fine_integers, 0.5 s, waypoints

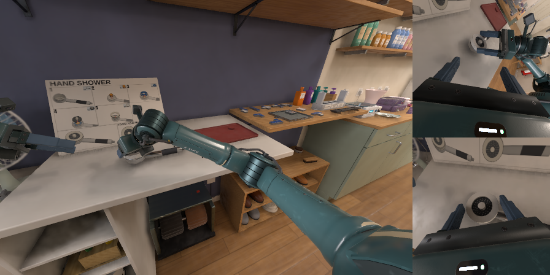R 595 66 51, 67 40 -63, 51 -86 0, 80. L 547 209 114, 19 -85 -49, -76 -44 48, 92. Base. Head -20 26. Camera 116 -31 304, 84 -31 -45, -34 -94 0
59521,6613,5066,-25478,-7062,-12191,7951,54684,20895,11425,20077,-8113,7150,9200,0,0,0,-3492,4623

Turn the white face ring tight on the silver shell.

59682,4375,7876,-24256,-9287,-11519,7951,55752,17776,12229,22997,-4371,5412,9200,-3,-14,0,-3475,4626
